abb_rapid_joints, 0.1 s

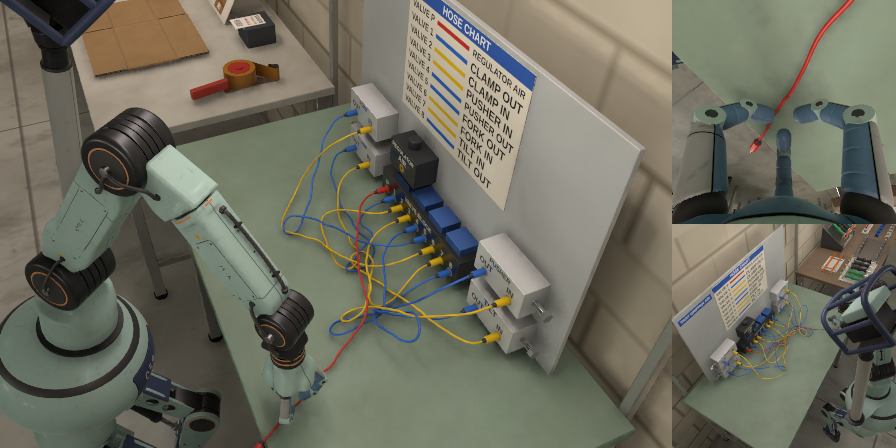R joints 25 17 115 7 39 9, 372 -179 33, 0 0 -100, 78 -63 0, 24, tips 0 -20 133, 18 10 132, -17 10 133. Torso joints 221. Base. Camera 447 -811 1105, 1 72 -70, 100 -2 0
MoveAbsJ [24.7,17.5,115.2,6.8,38.5,9.0], vmax, fine, tool0;
g_MoveTo 24.0;
Set_thumb [0.0,-19.8,132.9];
Set_index [17.6,9.9,132.3];
Set_middle [-17.4,9.9,132.7];
Set_torso [220.9];
Set_base [0.0,0.0,0.0];

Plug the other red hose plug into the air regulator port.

MoveAbsJ [24.6,17.8,115.1,6.6,38.4,9.0], vmax, fine, tool0;
g_MoveTo 23.9;
Set_thumb [0.0,-19.8,132.4];
Set_index [17.7,9.9,132.2];
Set_middle [-17.3,9.5,132.6];
